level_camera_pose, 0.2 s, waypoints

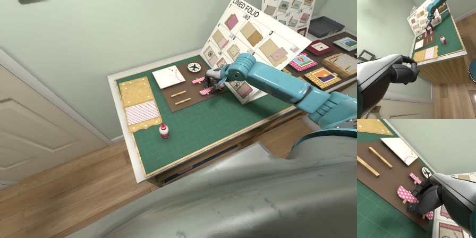R 154 498 462, 0 100 0, -43 0 91, 22, tips 16 27 125, 21 64 126, 4 65 126. L -436 236 72, 0 100 0, -51 0 -86, 0, tips 32 -78 94, 29 -110 121, 5 -40 64. Base. Camera 531, 0 86 50, 100 0 0
R538624366500600500457500591022t500500500i500500500m500500500 L391559268500600500449500414000t500500500i500500500m500500500 B500500500

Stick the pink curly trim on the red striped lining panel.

R538624366500600500457500591018t500501499i500499499m500499499
